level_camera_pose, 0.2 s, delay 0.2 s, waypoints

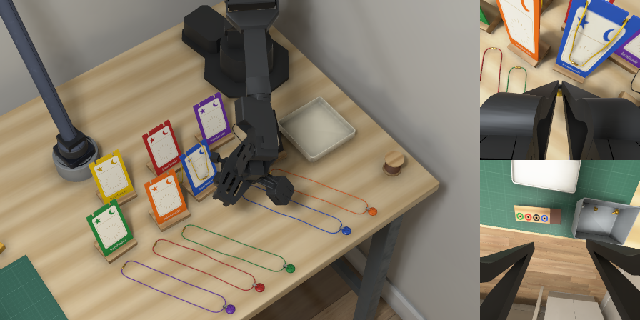R -441 1254 422, -3 100 0, 67 2 75, 66. L -64 1371 920, -43 87 23, 41 -4 91, 4. Camera 1454, -1 81 58, 100 2 0
R390814355497600500567502575066 L484843480457587523541496591004

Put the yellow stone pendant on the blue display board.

R390814355498600501567501574066 L482842484450572548568498574000
